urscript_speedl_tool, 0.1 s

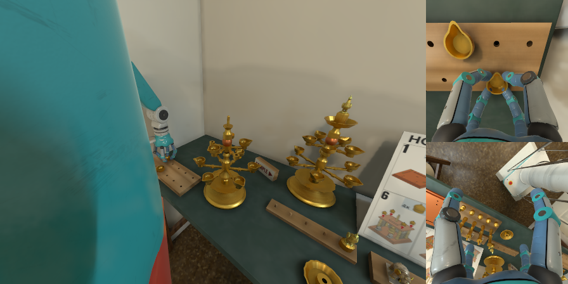R 248 166 -122, 0 100 0, -57 0 82, 126, tips 0 -73 123, 72 0 123, 0 72 123, -72 0 123. L -220 383 558, 0 100 0, -100 0 -7, 27, tips 0 20 123, 20 0 123, 0 -20 123, -20 0 123. Base. Head 60 28. Camera 417, 0 47 88, 100 0 0

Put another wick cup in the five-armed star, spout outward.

speedl(in_tool([0.000, 0.000, 0.000, 0.00, 0.00, 0.00]), a=5) # right
rq_move(0) # right
set_thumb([0.000, 0.000, 0.000]) # right
set_index([0.000, 0.000, 0.000]) # right
set_middle([0.000, 0.000, 0.000]) # right
set_ring([0.000, 0.000, 0.000]) # right
speedl(in_tool([0.000, 0.000, -0.020, 0.00, 0.00, 0.00]), a=5) # left
rq_move(230) # left
set_thumb([0.000, 0.000, 0.000]) # left
set_index([0.000, 0.000, 0.000]) # left
set_middle([0.000, 0.000, 0.000]) # left
set_ring([0.000, 0.000, 0.000]) # left
set_base([0.000, 0.000, 0.00])
set_head([0.00, 0.00])
